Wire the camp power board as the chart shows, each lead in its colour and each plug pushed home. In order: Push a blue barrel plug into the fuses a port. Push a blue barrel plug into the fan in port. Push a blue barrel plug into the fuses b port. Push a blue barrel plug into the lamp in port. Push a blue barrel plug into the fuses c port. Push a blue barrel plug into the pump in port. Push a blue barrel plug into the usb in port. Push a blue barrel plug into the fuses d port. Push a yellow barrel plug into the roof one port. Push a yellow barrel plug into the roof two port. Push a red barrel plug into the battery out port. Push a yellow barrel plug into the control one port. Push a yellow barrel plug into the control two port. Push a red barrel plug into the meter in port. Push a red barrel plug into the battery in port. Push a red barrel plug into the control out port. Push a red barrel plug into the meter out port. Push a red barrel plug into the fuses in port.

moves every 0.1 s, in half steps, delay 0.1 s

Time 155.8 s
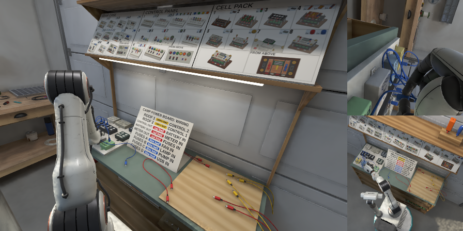C524 R381640487521544587404491527000t524551654i526579657m510564589r486561579l469560572e427531363

R504520509500498500500t501511495i502489494
R502516502t501508497i501492496
R502512498
R502512498i502491495
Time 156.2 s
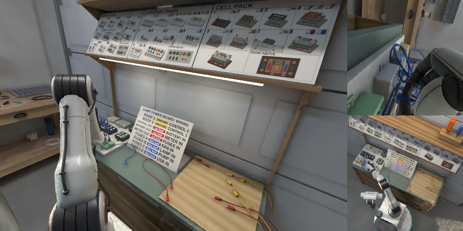C524 R382645491520544587404491527000t523551654i526579657m510564589r486561579l469560572e426534368

R502512500t503510496i502489494
R504512499t503512495i502488493
Rt504513495i503486493
Rt504515494i503485492
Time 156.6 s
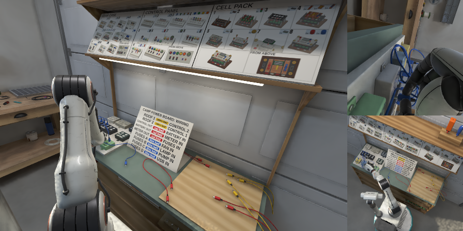C524 R382645491520544588404491526000t522552654i526579657m510564589r486561579l469560572e426535368

Rt505517493i504482490
R504514499503500512500t506520491i504480488
R506518499506500525500
R504520499505500523500
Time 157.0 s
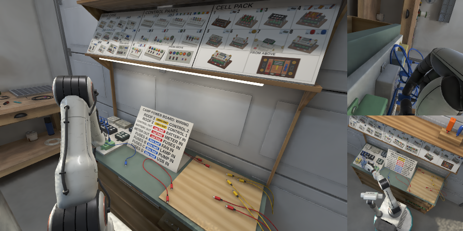C524 R382645491517544588405485526000t521552653i526579657m510564589r486561579l469560572e426535369

R500522500
hold
hold
R500508500
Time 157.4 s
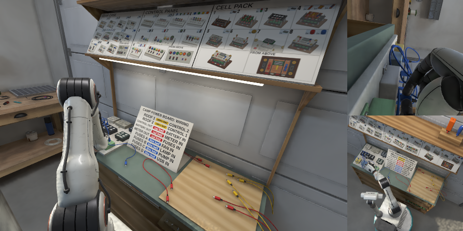C524 R382647491514544589406477526000t520552653i526579657m510564589r486561579l469560572e426537372

R500504500
hold
R498502500
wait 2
R498500500t507519491i504481488r499500501
R498498500t506512495i503489493m500500503r500498505l502497503
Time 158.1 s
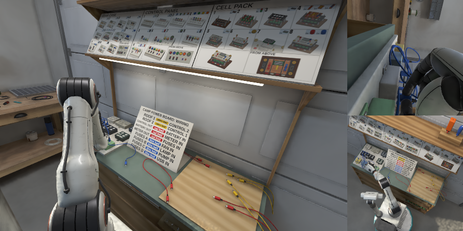C524 R382647491514544589406478526000t520552654i526579657m510564589r486561579l469560572e427537371

Rt505502499i500501497m499498511r500498505l501497508
R500496500t504496501i499507500m499498515r500497511
R500476500i498508500m500498511r500499506l500499505
R502454500t502496501i498506501m500499505
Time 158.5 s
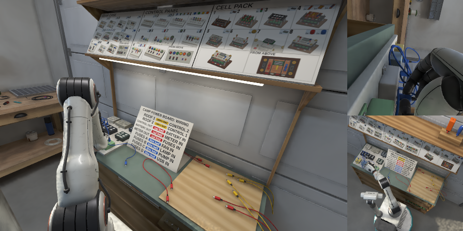C524 R382646491514544589406478526002t524549654i526583656m509562602r486558588l469557580e427537371

R502462498i499501500m500500502r500500503l500500502
Rt500499500l500500502
Rt499501500r500500503l501500502
Ri500499500r500500502l501500502
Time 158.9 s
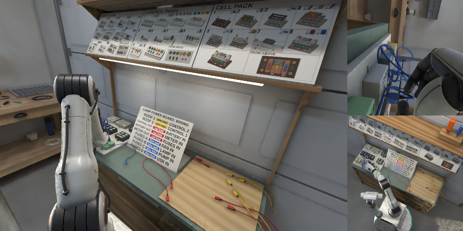C524 R382640491514544589406477526006t525547655i525586657m509561605r486557592l469556582e428534368

Rt500501500
Rl500499502
R503498497
hold
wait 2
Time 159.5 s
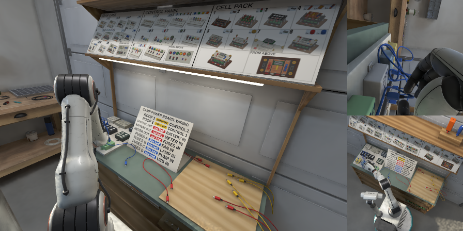C524 R382640491514544589406477526004t524548655i525586657m509561605r486557594l469555585e428534368

hold
Rt500505500i501495500
hold
Ri501494500
Rt500503500i500494500
Rt500503500i500494500
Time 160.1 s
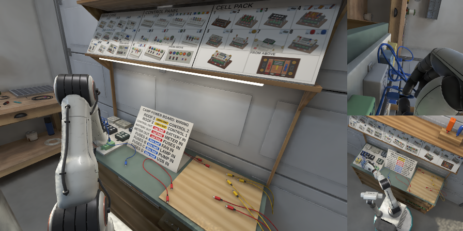C524 R382640491514544589406477526000t525552655i526580657m509561605r486557594l469555585e428534368

Rt500503500i501494500
Rt500499500i501494499
Rt500502499i500496498l501500499
Rt501508496i501493495m500501497r500500497l501501497
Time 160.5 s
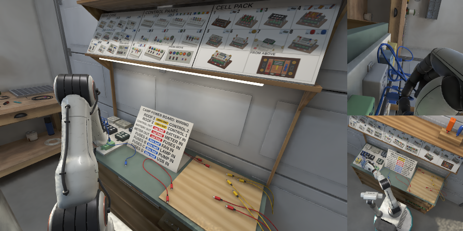C524 R382640491514544589406477526000t524553655i527575658m509561605r486557594l469555585e428534368

Rt501512494i502490493m500500495r500500496l501501496
Rt502513494i503489493r500500496l501501496
Rt502513494i502489494m500500495r500500496l501501496
Rt502514493i502488493m500500496r500500496
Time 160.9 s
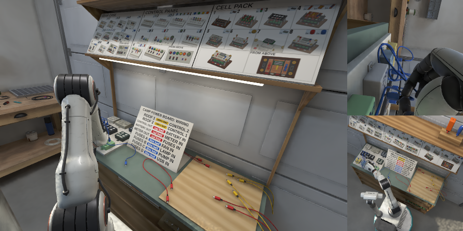C524 R383640491514544589406477526000t524554655i528574656m509561600r486557590l470556580e428534368

Rm500500496r500501496l500501497
Rm500500496r500501496l500501497
Rm500500496r500501496l500501497
Rm500500496r499501496l500501497
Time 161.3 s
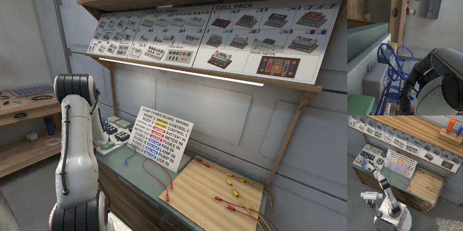C524 R382640491514544589406477526000t524554655i529574656m509562594r486558584l470558576e428534368

R501510496m500501496r499501496l500501497
R501526496
R501534496m500502498r500502498
R503540495
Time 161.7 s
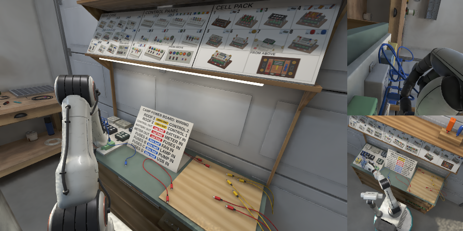C524 R382642491514543589406477525000t522555655i529574656m509563590r486559580l469559573e428535369

R505534495
hold
R505522495
R505510495
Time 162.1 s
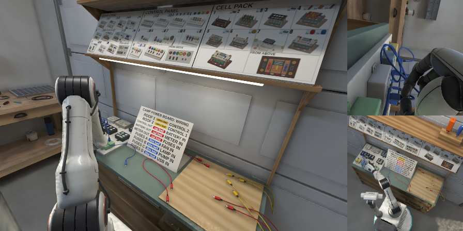C524 R382642491513542590406477525000t522555655i528574655m509564589r486560580l469559573e427536370

R505506497
hold
hold
R503502497r499501499l500501500
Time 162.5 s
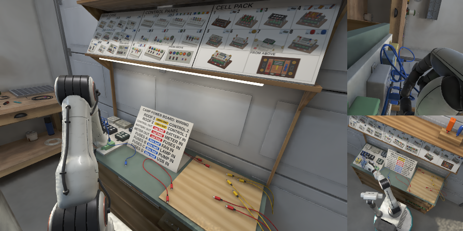C524 R382642491514543589406477525000t522555655i529574655m509564589r486560580l469559573e428535369

R503498497t504509495i500492496m500499502r500500502l500500501
R503498495t503500498i499503499m500499508r500498506l501498505
R503496495t502491501i497512501m500498515r500497511l501498507
R501496494t502490501i497515501r500498507l501497509
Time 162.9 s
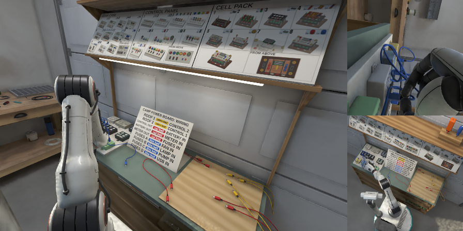C524 R382642491514544589406477526000t523554654i528576655m509563595r486559584l469558576e428535368

R498494492t501490501m500500503
R495484479t500496499m500500502r500500503l501498504
R494468464502498502500t500500499i500501500l501500502
R493440459505500505500r500500503
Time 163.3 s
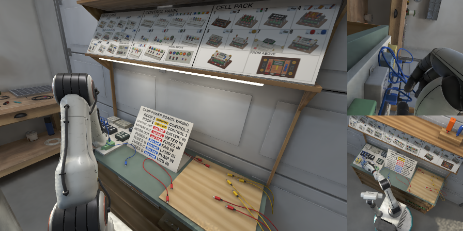C524 R382640488514543589406477525010t524544655i525589656m509562604r486557591l470555584e428533366

R494420462508506508500i500499500r500500502
R499420469510514510500
R508436474509520512500
R516458472505524513500
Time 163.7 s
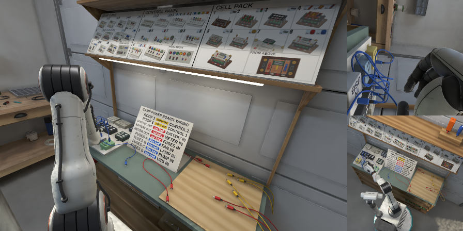C524 R381624480516539591410469530009t524545655i525589656m509561605r486557593l470556585e430526355

R526474470503526514500
R532490468502526510500
R534500468500528508500
R534506470497528507500
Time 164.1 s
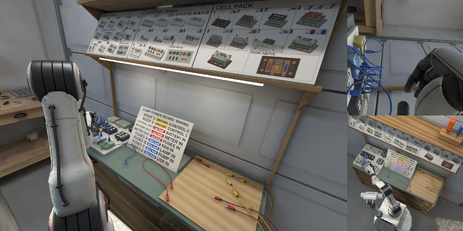C524 R388620473529540587420460545009t524545655i525589656m509561605r486557593l470556585e430523347

R535508472497528505500
R534512470497530505500
R535512472497530505500
R537512471495532503500
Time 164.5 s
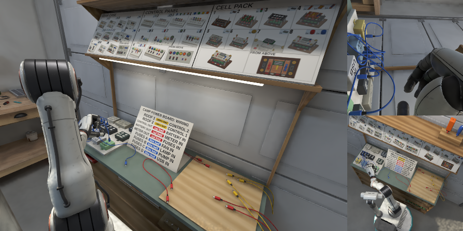C524 R396622467544545578433458561009t524545655i525589656m509561605r486557593l470556585e429522344

R535512472495532503500
R533510472495532503500
R535510472494532501500
R535512472493534504500
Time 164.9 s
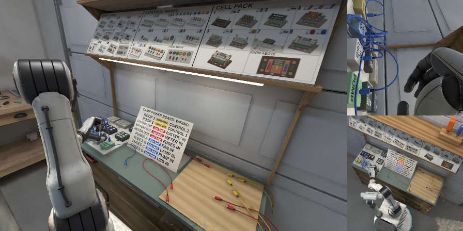C524 R404625460558550565451458576009t524545655i525589656m509561605r486557593l470556585e426522343

R535512474491536504500
R533512474491536504500
R534510476491536506500
R535510476489538507500
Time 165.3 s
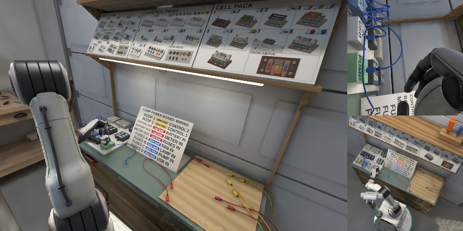C524 R412629453570556545473462589009t524545655i525589656m509561605r486557593l470556585e424523343

R535510476489540507500
R536510478488540509500
R536510478488540511500
R538508479487542513500
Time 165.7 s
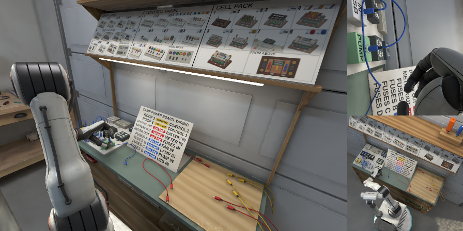C524 R420631447574564519502469595009t524545655i525589656m509561605r486557593l470556585e422524345

R538508479487544515500
R538508479485544516500
R538510479484544518500
R539508481484544520500
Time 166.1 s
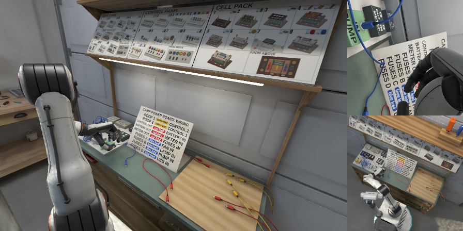C524 R428634441567573489535481592009t524545655i525589656m509561605r486557593l470556585e423525349

R539508481486542520500
R533506484487536517500
R526504488489528513500
R515502493494516508500
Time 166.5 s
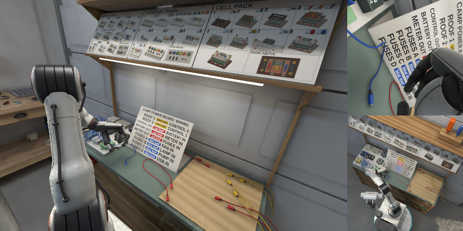C524 R435636436549579464561497579009t524545655i525589656m509561605r486557593l470556585e426526353

hold
hold
R510524498497508497500t500497500i500502500
R518552496494514493500
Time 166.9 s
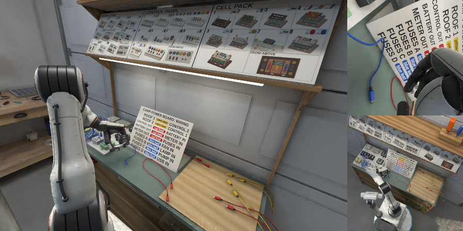C524 R436637435546580460565500576009t524545655i525589656m509561605r486557593l470556585e427526355

R522574497492518490500t500498500
R520578498492520490500
R516576496492516492500
R509564496492510494500
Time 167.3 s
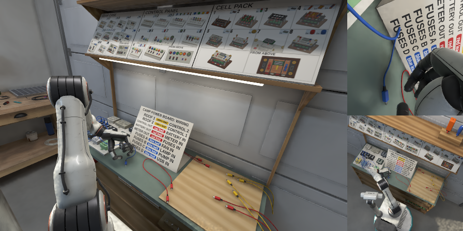C524 R440653434545573449576500565012t524542655i525591657m509562605r486557593l470556585e423535368

R503544497495504495500
R502528498498500498500
R502512498
hold
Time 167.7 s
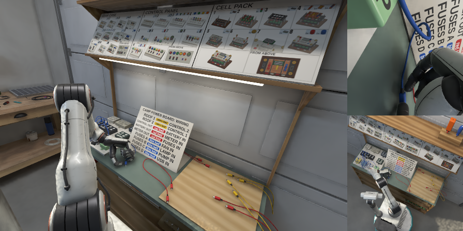C524 R441662434545570444577500563012t524542655i525591657m509562605r486557593l470556585e419543376

R500500498500500500500
Ri499500500
hold
Rt501504500i500497500
Rt501505500i501495500
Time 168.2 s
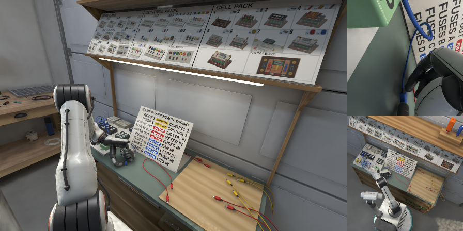C524 R441662434546570444577500563012t524543654i525591656m509562605r486557593l470556585e419544376

hold
Ri500495500
Rt500502500i500495500
Ri501495500
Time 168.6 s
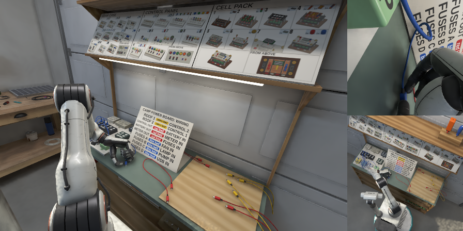C524 R440662434546570445577500563005t524547654i525585657m509561605r486557593l470556585e419544376

Rt500503500i501495500
Rt500503500i501495500
Rt500504500i500495500
Rt500499500i500499499
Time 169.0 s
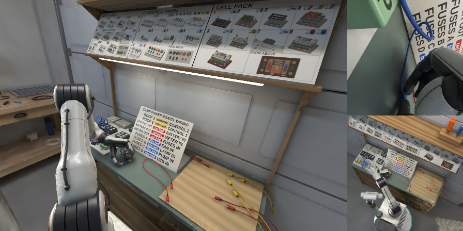C524 R441662434546570445577500563000t524550655i526582657m509561605r486557593l470556585e419544376

Rt501504498i501495497m500500498r500500499l500500498
Rt502509496i502491495m500500495r500500496l500500496
Rt502512494i502488494l501500496
Ri502490495m500500495r500500496l501501496
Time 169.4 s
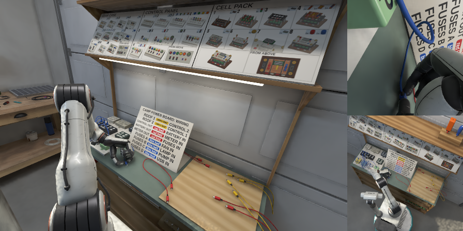C524 R440662434546570445577500563000t524551654i526579656m509562601r486557591l470556582e419544376

Rt502512494i502489495m500500496r500500496l501501496
Rt502511495i502490496m500500496r500501496
Rt502512494i502489495m500500496r500501496l500501497
R502496498t502514493i502488494m500500496r500501496l500501497
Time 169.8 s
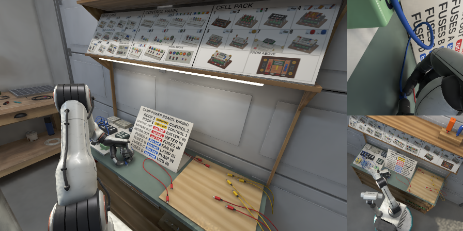C524 R440662434546570445577500563000t524551654i526579656m509562596r486558586l470557577e419544376

R502476498504500501500t502515493i502487494m500500496r499501496l500501497
R502450498509500504500t502513494i502489495m500501496r499501496l500501497
R498422498518498506500t502511495i501490496m500501497r499501497
R494408499528498508500t502507496i501494497m500501497r500502498l500501498
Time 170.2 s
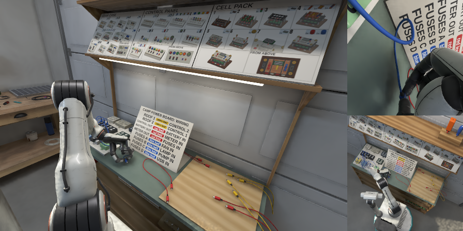C524 R440655434544573448577498563000t524551654i527579656m509562591r486559581l469558573e421540372

R485402505538498512500m500502498l500501499
R476408512544498515500t502507497i501495498r500502499
R461418525547496516500t502509496i501493497
R445430539547494518500t501507497i500495498
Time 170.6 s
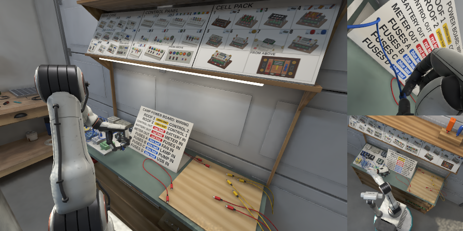C524 R436636438537589474577487563000t524551654i526579656m509564588r486561579l469559572e428526354

R435446549546494520500t502507497
R428460555544494523500t502509496i501493497
R424468562542494523500t502510495i501492496
R424472564538494524500t503512494i502491495
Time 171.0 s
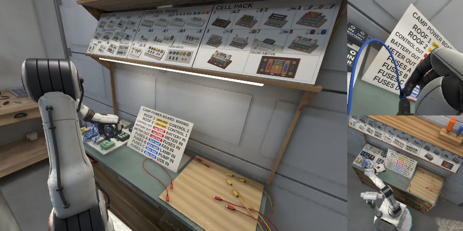C524 R420625451522597508577478560000t524551654i526579656m509565588r486561579l469560572e430521343

R430478569537496527500t503513494i502489494
R435480576535498527500t503515493i503488494
R442482587533498529500i503487493
R452486595531500530500i502487493
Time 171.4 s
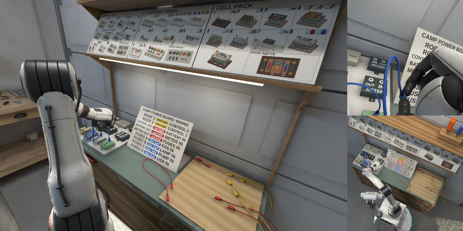C524 R403620468503594533580478556000t524551654i527579656m509565588r486561579l469560572e428522345

R465492600529504530500
R473498607529504530500t502515493i502485492
R482504609529504530500
R487512607527504531500
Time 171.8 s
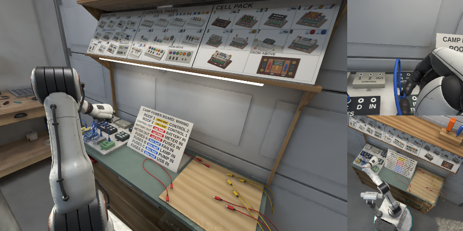C524 R393618492484584551585486550000t524551654i527579656m509565588r486561579l469560572e424527355

R490534603523504530500
R492556592516504525500
R495578569508502517500
R499586539502500508500
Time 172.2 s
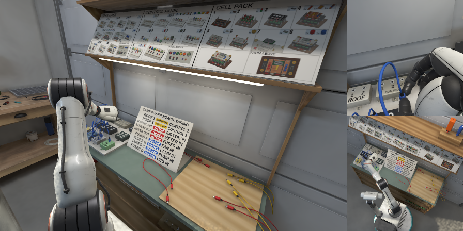C524 R389626514470573561589497546000t523552654i528579657m509565588r486561579l469560572e421537370

R502580518498502502500
R503562505498502498500
R503534497
Rt503514494i501487493
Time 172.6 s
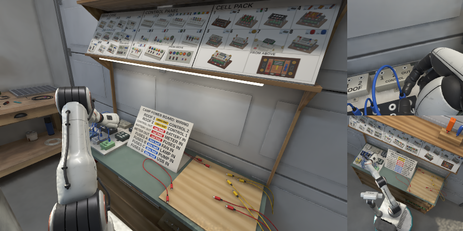C524 R389641518470574560589499546000t523552654i528579657m509565588r486561579l469560572e418546378

R502498498500500500500t502510496i500491495
Rt502507497i500493496
hold
hold
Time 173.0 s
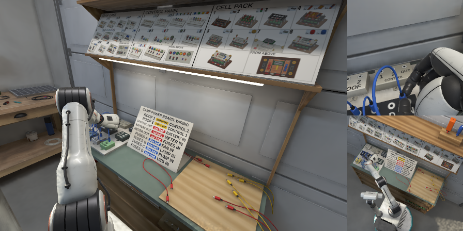C524 R389642518470574560589499546000t523551654i527579657m509565588r486561579l469560572e418547379

R495500513502500502500t502508497
R486502528505500503500
R483510533505500503500
R486512528505500503500t502510496i501491496
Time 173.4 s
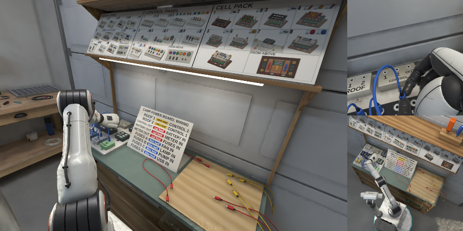C524 R387643523469573561589499546000t524551655i527579657m509565588r486561579l469560572e417550381

R492516518t502511495i501489495
R497518507t502513494i501488493
R500516500t503512495i502489494
R500514498t502508496i501492496
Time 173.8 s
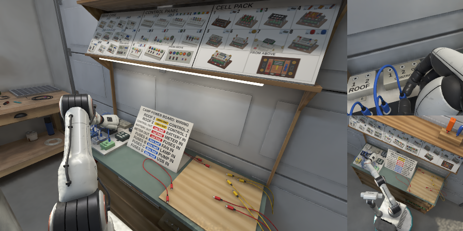C524 R385647526468571562589499546000t523551655i526579657m509565588r486561579l469560572e416555384

R500512498t502509497
R500514500t502510496i502491496
R500512498t502512495i502489495
Rt502514494i502488494
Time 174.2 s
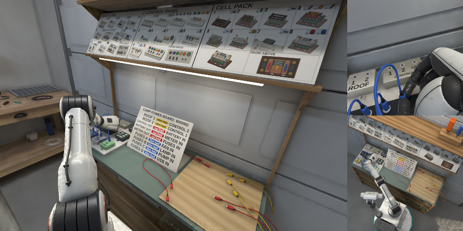C524 R385648526468571563589499546000t524551654i526578656m509565588r486561579l469560572e415556385

Rt502515493i502486493
Rt502517492i503485492
R502510498t502518492i503484492
R502518498
R502526498
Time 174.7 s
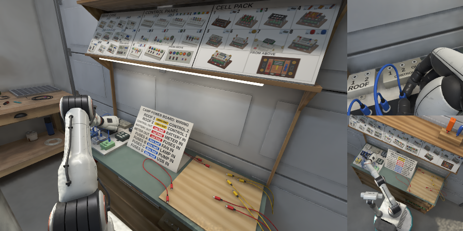C524 R385648526468571563589499546000t524551654i526578656m509565588r486561579l469560572e415556385

R502528498
R502528500
hold
hold
R502514500
